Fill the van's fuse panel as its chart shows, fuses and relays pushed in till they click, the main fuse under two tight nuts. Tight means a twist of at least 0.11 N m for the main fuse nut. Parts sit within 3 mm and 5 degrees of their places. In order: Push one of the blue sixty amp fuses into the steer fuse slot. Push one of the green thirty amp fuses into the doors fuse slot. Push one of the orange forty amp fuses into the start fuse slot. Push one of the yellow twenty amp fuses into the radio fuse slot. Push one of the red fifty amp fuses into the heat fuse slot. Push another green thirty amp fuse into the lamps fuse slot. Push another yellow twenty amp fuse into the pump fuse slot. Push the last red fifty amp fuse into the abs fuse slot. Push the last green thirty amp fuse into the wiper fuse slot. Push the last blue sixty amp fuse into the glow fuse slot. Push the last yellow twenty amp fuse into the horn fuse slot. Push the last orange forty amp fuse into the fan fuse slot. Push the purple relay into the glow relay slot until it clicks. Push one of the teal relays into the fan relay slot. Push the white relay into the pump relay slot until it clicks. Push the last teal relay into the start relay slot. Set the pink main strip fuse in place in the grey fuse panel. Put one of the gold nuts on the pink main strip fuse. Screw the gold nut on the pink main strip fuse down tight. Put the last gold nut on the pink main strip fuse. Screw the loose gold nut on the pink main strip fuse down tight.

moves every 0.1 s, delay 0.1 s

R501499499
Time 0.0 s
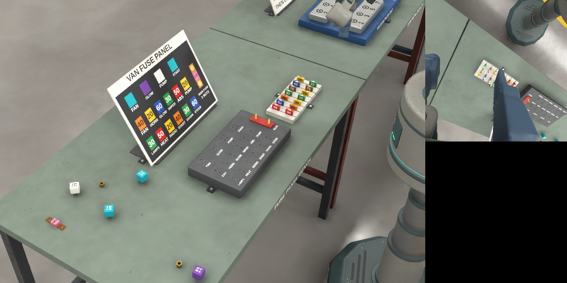C541 R614763690500600500475500403090e649626638

R501501499
R501506499e499508501
R501513498e500516500
R501521498e499523500
R500525498e498525503
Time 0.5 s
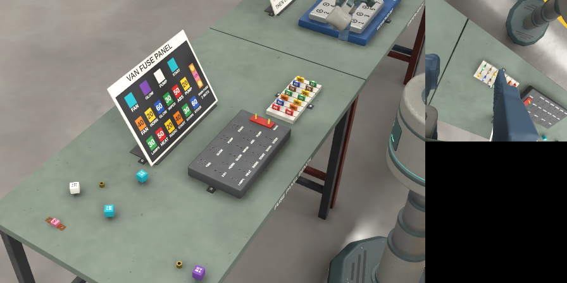C541 R614767690500600499475500403090e649629638

R500526499e497525504
R501523499e498524502
R501522499e499524501
R501521498e500524500
R501522498e499524501
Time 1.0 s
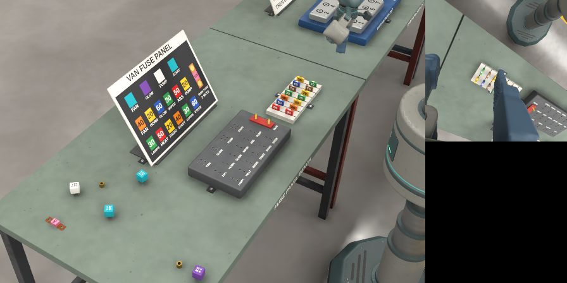C541 R614781690500600499475500403090e649643639

R501521499e499523501
R501521499e499523501
R501521499e499523501
R501520499e500523500
R501517499e501522498
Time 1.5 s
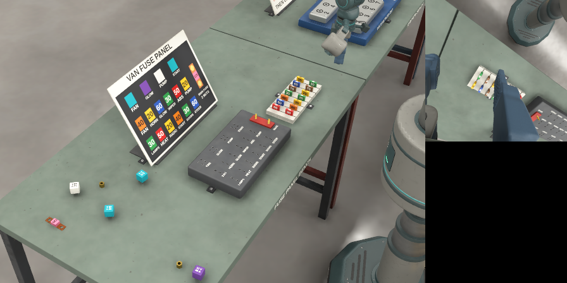C541 R614791690500600499475500403090e649652639

R500511499e502517497
hold
hold
hold
hold
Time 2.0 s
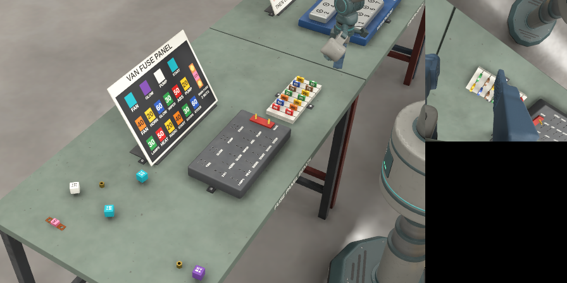C541 R614795690500600500475500403090e649658638

hold
R495502501500492500460
R487505505500482500460
R476509510500470500460
R469512513501461500460
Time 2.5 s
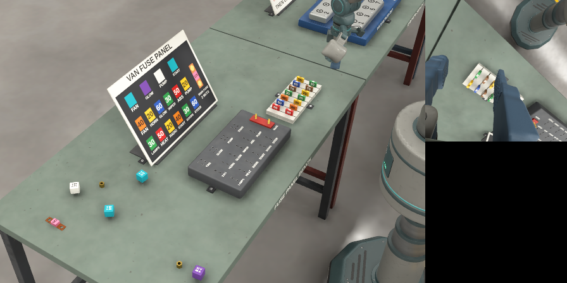C541 R611797691500600499490499400069e648660640

R464514514501455500476
R463515515500453501500
R463518516500453501500
R465523515501455501500
R471530511501463500500
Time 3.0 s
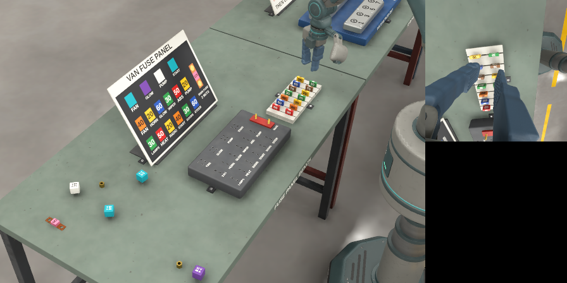C541 R593805700500600499563499422031e636670648

R479535508501474500500
R489531504501486501500
R496522501
R500510499501499501500
hold
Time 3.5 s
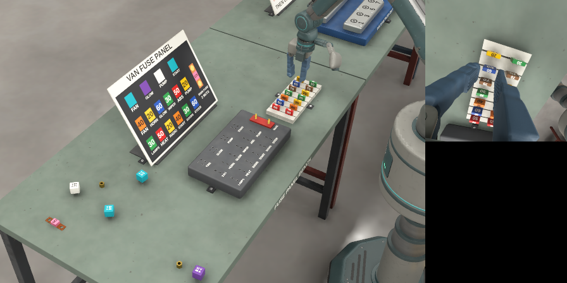C541 R585820703500600500585500447031e627682655

hold
R501498499
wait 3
R501497498
hold
hold
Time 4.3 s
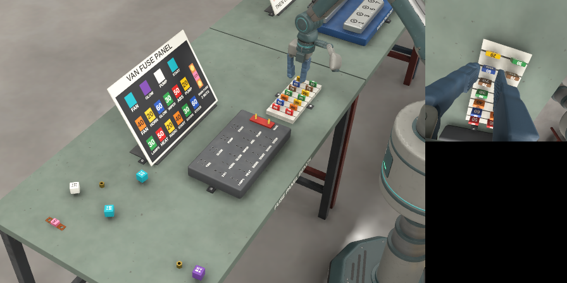C541 R585820703500600500585500447031e626683655

hold
R501503499
R502508500
R502514500
R501516500
R500513499500500500500
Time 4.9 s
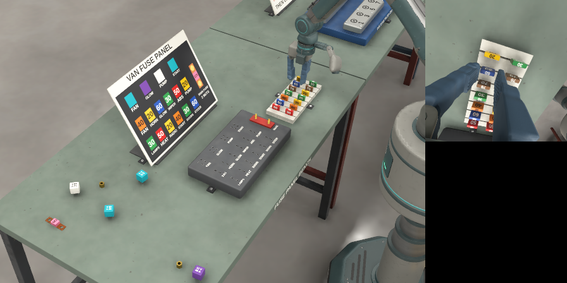C541 R586823703500600500585500447031e626685656

R500507499500500500469
hold
hold
hold
hold
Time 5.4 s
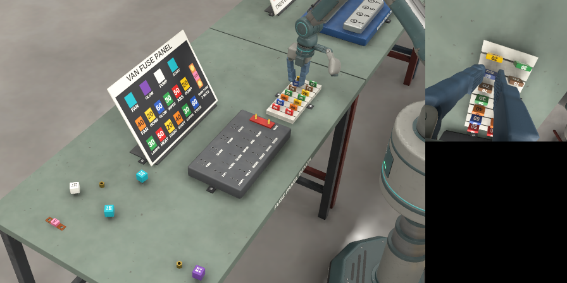C541 R585826703499600501585501447000e625687658

hold
R501499498
R501490498
R501477497
R498458492
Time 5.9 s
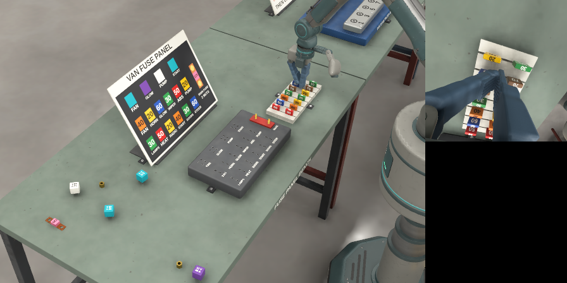C541 R585825703500600500585500447000e626685656

R494448482
R487455465
R482471450
R477487440
R476494437
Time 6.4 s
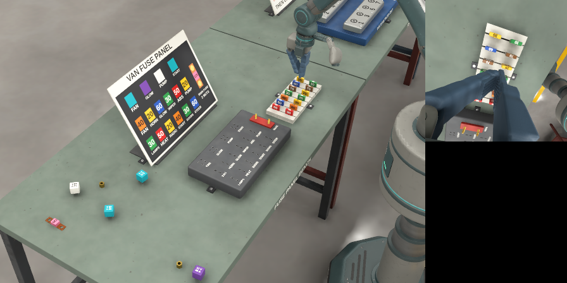C541 R579806688500600501585500447000e627671641

R476499436
R476499436
R475499436
R475499436
R476500436
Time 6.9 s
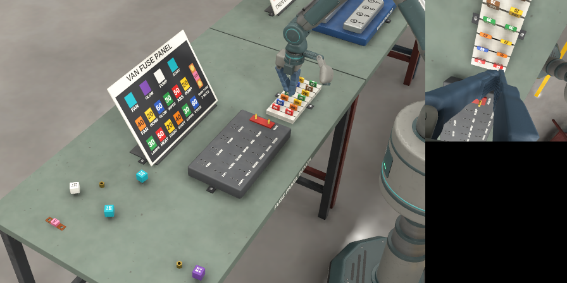C541 R567806657500600501585500447000e620668625

R476500436
R476499437
R476501439
R480510449
R486520463
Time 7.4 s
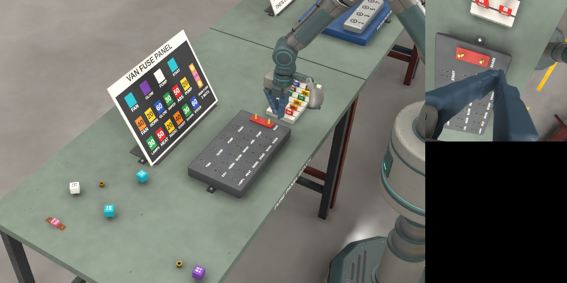C541 R556806629500600501585500447000e615668612

R493523481
R498519493
R501511500
hold
hold
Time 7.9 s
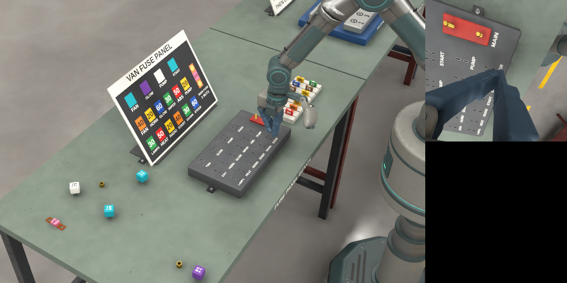C541 R552815619500600501585500447000e608674608

hold
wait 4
R500499501
hold
R501499500
hold
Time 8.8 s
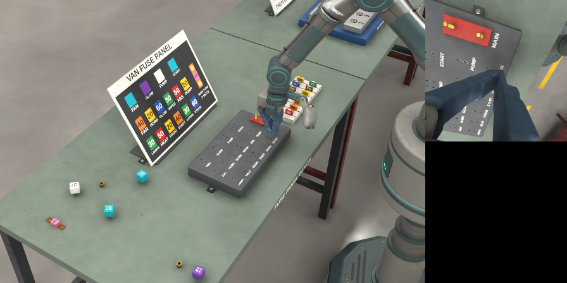C541 R551815620500600500585500447000e608674608

hold
R503489505
R506481513500500500532
R513481532
R521491549
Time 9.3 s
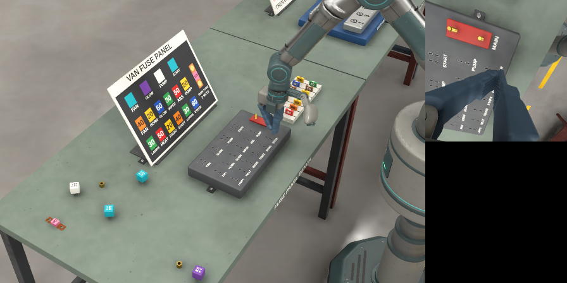C541 R552812622500600500585500447000e611672609

R525498561
R526499563
R527499563
R527498563
R526499564
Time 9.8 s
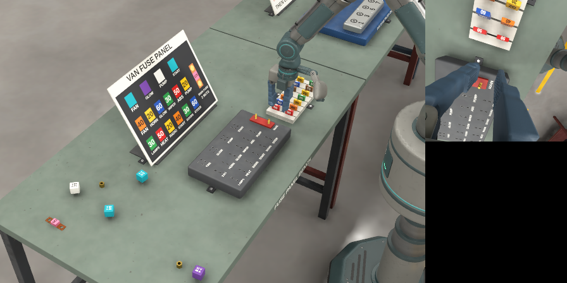C541 R565810652500600499585500447032e619670627

R526499564
R526500564
R526499564
R526499563
R525502560
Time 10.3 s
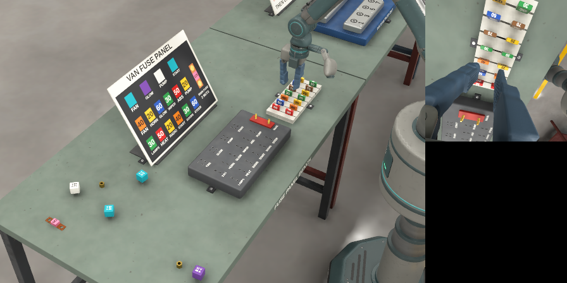C541 R576810681500600499585500447032e625673641

R520513548
R514524534
R508527517
R503521506
R501511500
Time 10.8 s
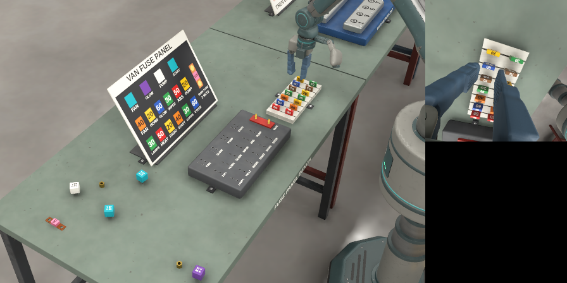C541 R585818703500600499585499447032e627682655

hold
hold
R500498499
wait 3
R500498498
hold
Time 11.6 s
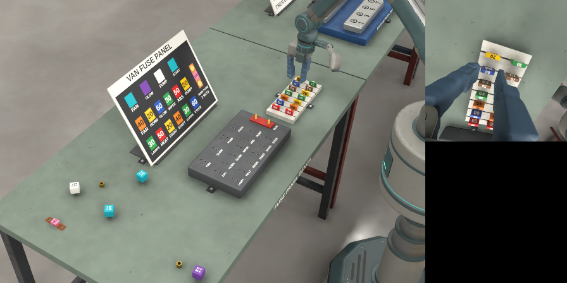C541 R585821703500600500585500447032e626683656

hold
R501499498
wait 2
R500501500
R500505500
R500512500
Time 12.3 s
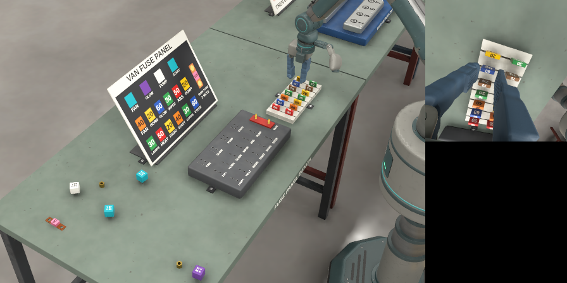C541 R585821703500600500585500447032e626683656

R500516499
R500514499
R500507499
hold
hold
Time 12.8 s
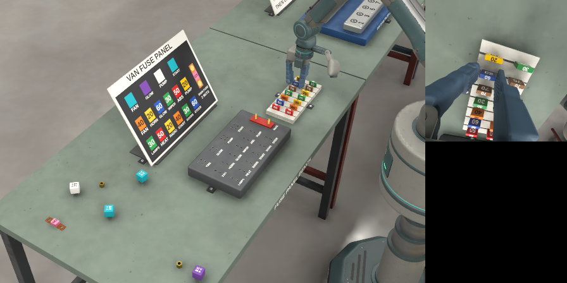C541 R585827703500600500585500447032e624688658

hold
R501498499500500500468
hold
hold
R501499499
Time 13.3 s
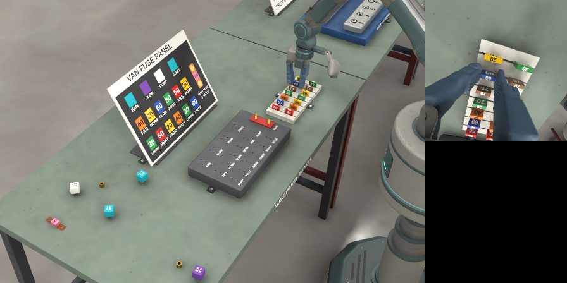C541 R585827703500600500585500447028e624688658

hold
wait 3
R501487499
R500474498
R498456492
R494449482
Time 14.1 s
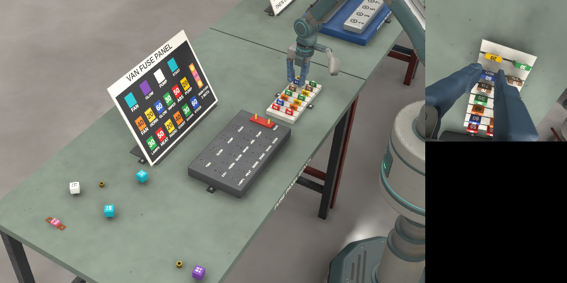C541 R585821703500600500585500447027e627682654

R487455465
R481471450
R477487440
R476495437
R476499436
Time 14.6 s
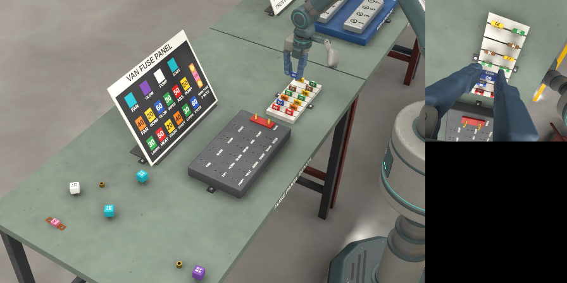C541 R578806685500600501585500447027e627671641

R476499436
R476499436
R476499436
R476499436
R476499436
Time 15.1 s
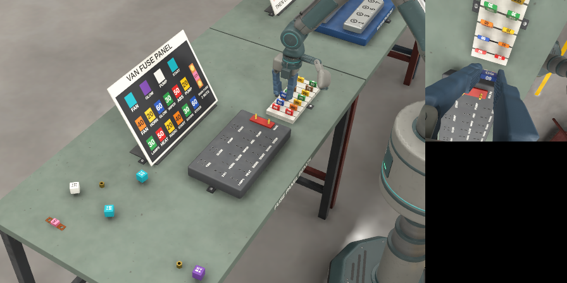C541 R565806654501600501585500447027e620668625

R475499436
R476501439
R480510450
R486520463
R493524480
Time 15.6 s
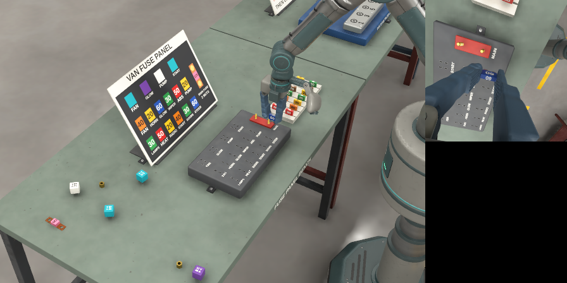C541 R553808622501600501585500447027e611671608

R498520493
R500510500499500501500
R501503501
hold
hold
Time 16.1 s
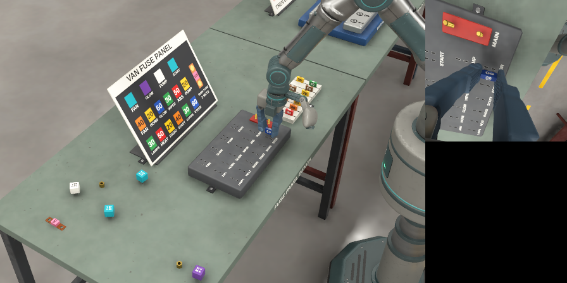C541 R551815619500600500585500447027e608674608

R501499500
hold
R502499501
hold
R501499501
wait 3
R501501501
R501503501
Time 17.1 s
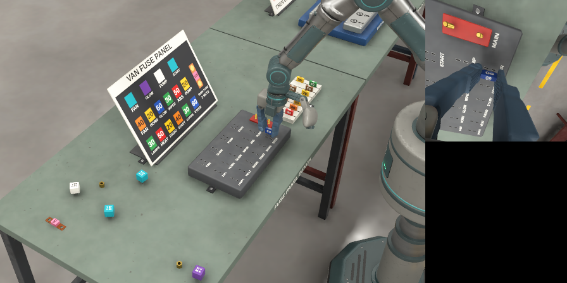C541 R551815620500600500585500447027e608674608

R501506501
R501507500
R501510500
R500513500
R501515500
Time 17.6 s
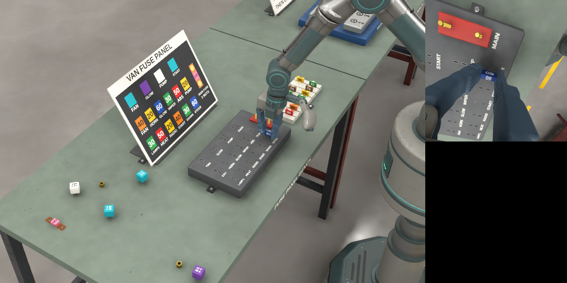C541 R551819620500600500585500447027e606676609

R501517500
R501516500
R501512500
R502506500
R502499500
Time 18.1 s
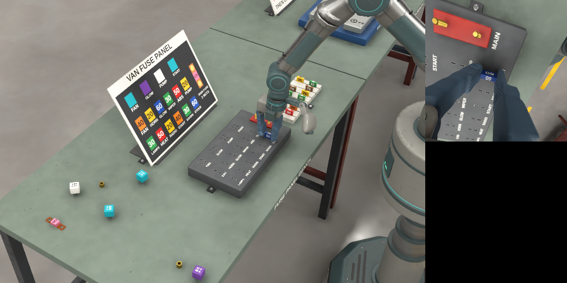C541 R551821620500600500585501447027e604678609

R502498500
hold
hold
R502498500500500500510
R502498500500500500506
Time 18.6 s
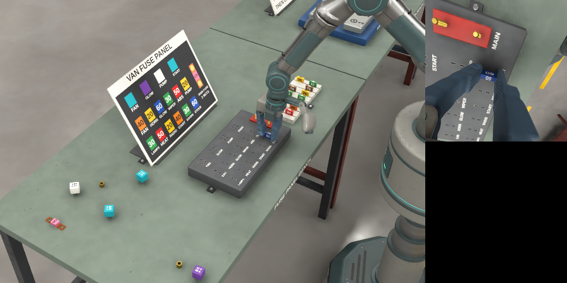C541 R551821620500600500585500447027e605677609

hold
hold
R501492500
R502481500
R507473511
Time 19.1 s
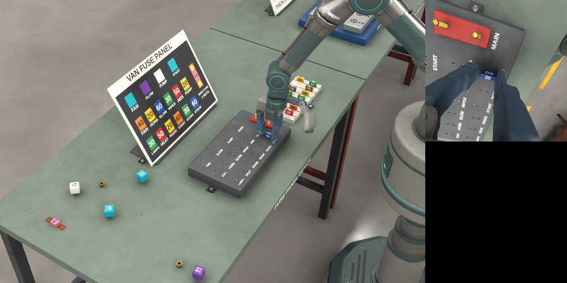C541 R552819620500600500585500447033e606677609

R514474531
R520482551
R522491562
R522497565
R523499566
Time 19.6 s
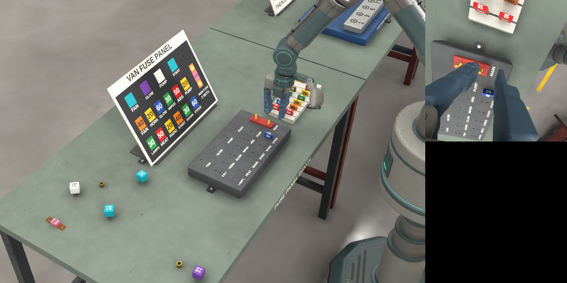C541 R559810640500600499585500447033e614670617

R523500566
R524500566
R523500565
R523499565
R520507558
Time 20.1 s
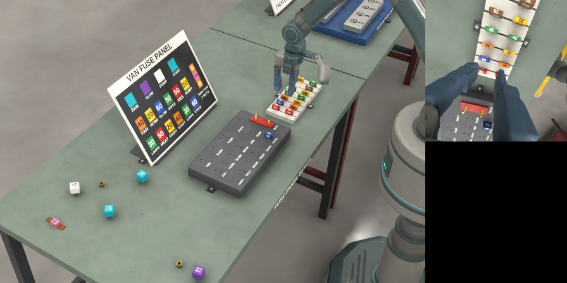C541 R572810676500600499585499447033e622673638

R516520544
R510527526
R505525511
R501516503
hold
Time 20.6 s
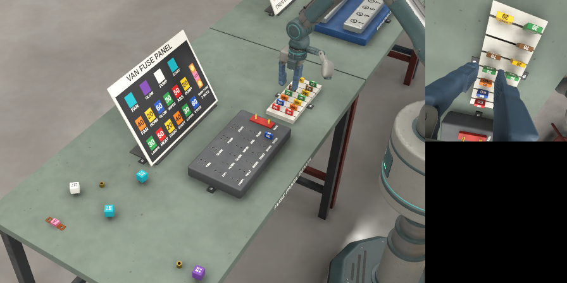C541 R576820689500600499585499447033e621681648

hold
hold
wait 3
R500499498
hold
hold
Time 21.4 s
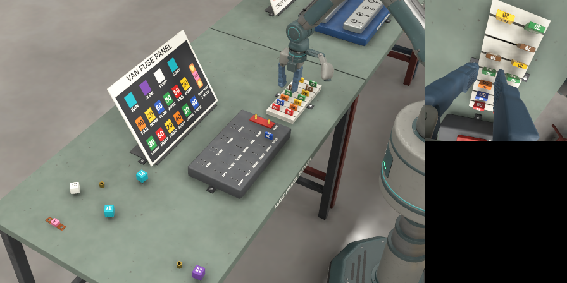C541 R576821689500600500585500447033e620682649

R501498498
hold
hold
R500501498
R500504497
R501511497
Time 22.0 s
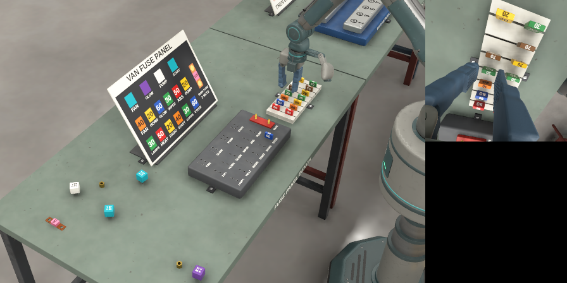C541 R576822689500600500585500447033e620682648

R501515498
R501513499
R500506500501500500466
R501501499
hold
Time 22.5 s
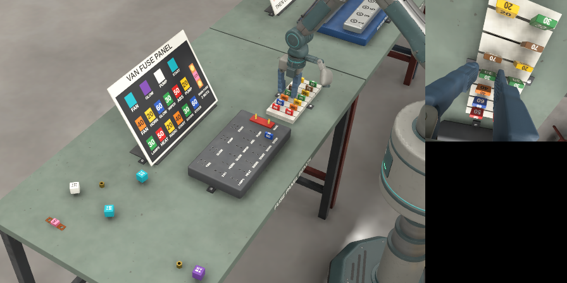C541 R576828688500600500585500447033e618686650

hold
hold
hold
R501496499
R501486499
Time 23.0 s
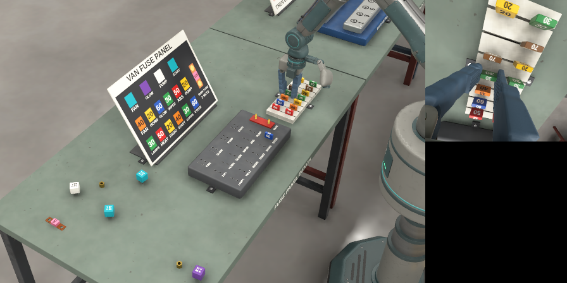C541 R576828688500600500585500447027e618685650

R500472497
R497456489
R492448478
R485458459
R479476444499500500500
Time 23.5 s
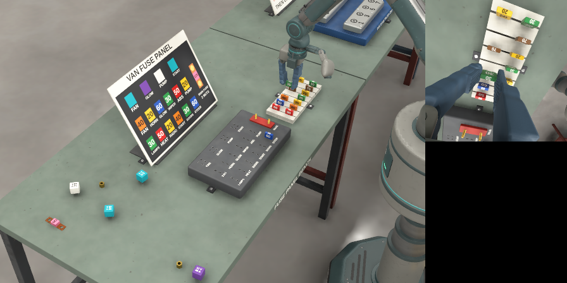C541 R575813685500600501585500447027e623676643

R475491434
R474497433
R475499432
R475499432
R475499432
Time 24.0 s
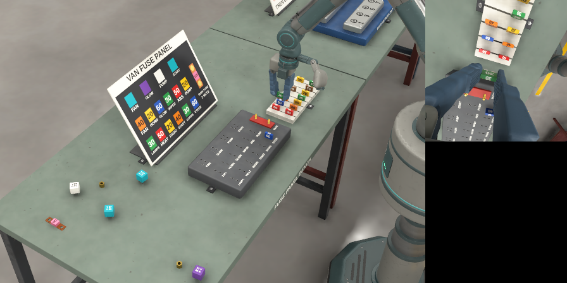C541 R563806655501600501585500447027e619670625

R475499432
R474500433
R475501434
R479509444
R484518457
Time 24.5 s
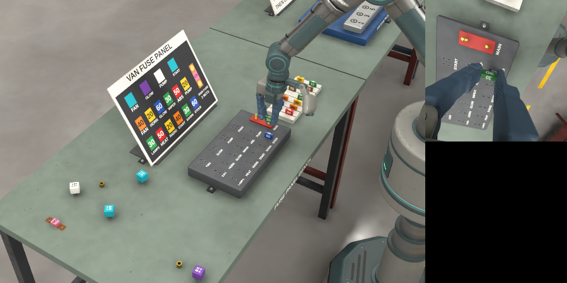C541 R550807621501600501585500447027e612670608

R491523477
R497521491
R500512500
hold
hold
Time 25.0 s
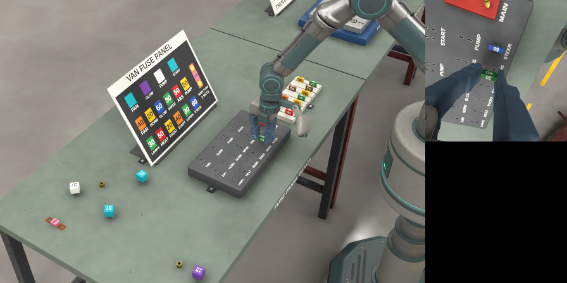C541 R545816610500600500585500447027e605676603

hold
hold
hold
R501499502
hold
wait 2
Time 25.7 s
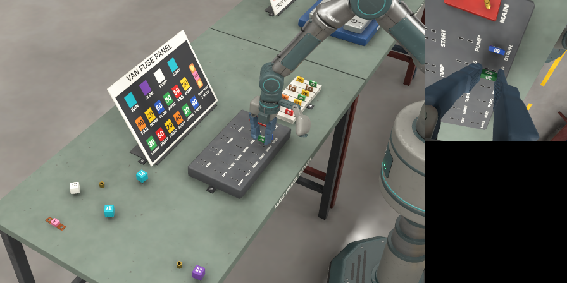C541 R545816610500600500585500447027e605676603

R502499500
R502500499
R502502499
R501505500
R501510500
R501514500
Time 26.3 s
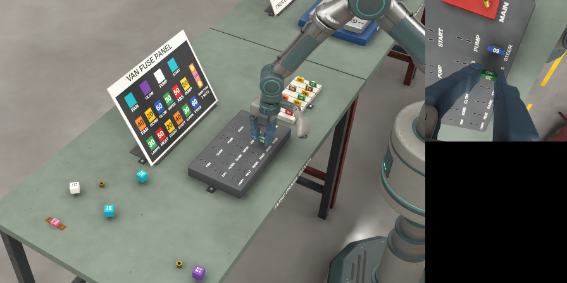C541 R545818610500600500585500447027e604678603

R501516500
R501516500
R501513500
R501512500
R502506500
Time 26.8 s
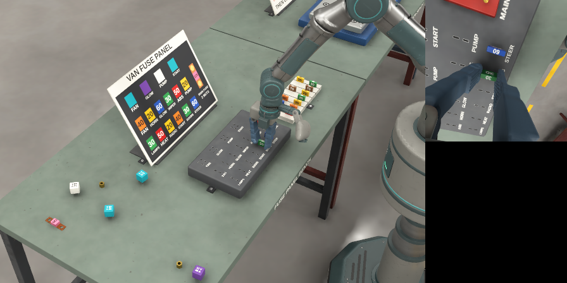C541 R545820610500600500585500447027e602680603

R502499500
R502498500
hold
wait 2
R502498500500500500510
R502498500500500500506
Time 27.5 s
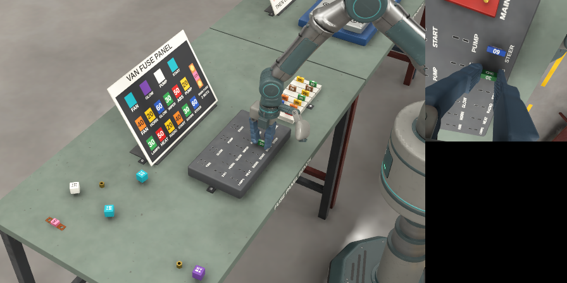C541 R545820610500600500585500447027e603679603

hold
hold
R501496500
R502486501
R504476504
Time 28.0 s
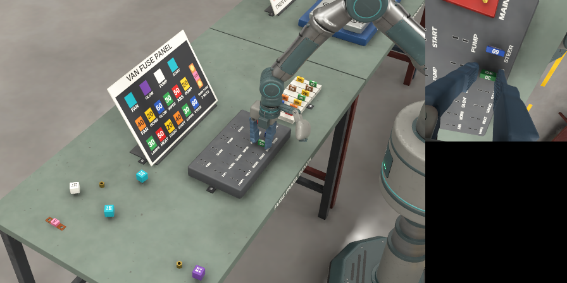C541 R546820610500600500585500447033e603679603

R511473522
R518479543
R523488560
R524495566
R525499567
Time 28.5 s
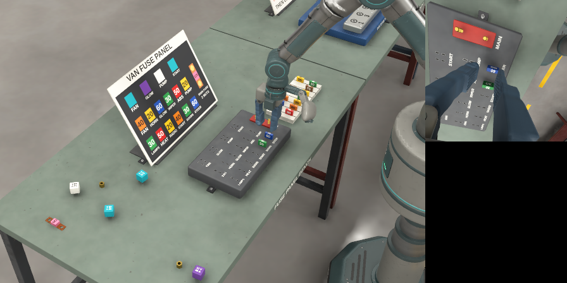C541 R551810624500600500585500447033e611672611

R524499567
R524499567
R524499567
R525499567
R524502564
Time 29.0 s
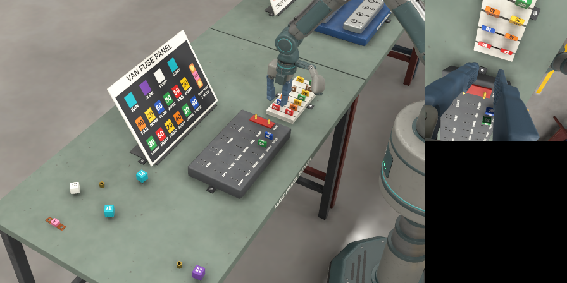C541 R563810658500600499585500447033e617672629

R520512553
R514523538
R507526520
R502522508
R501512500
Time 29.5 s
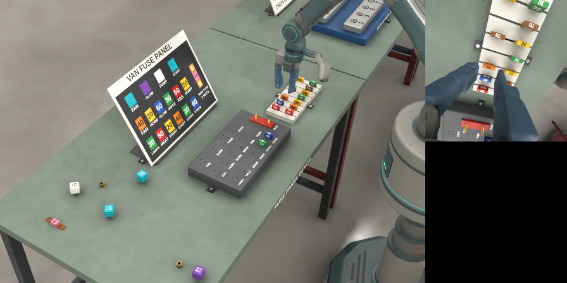C541 R572818681500600499585499447033e619679643

hold
hold
hold
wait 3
R501498498
R501498497
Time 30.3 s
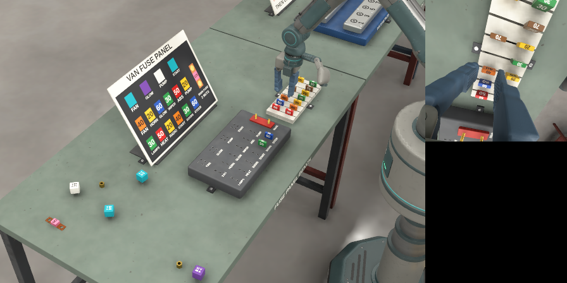C541 R572821681500600500585500447033e618681644

hold
hold
hold
R500503500
R499508500
R500514500
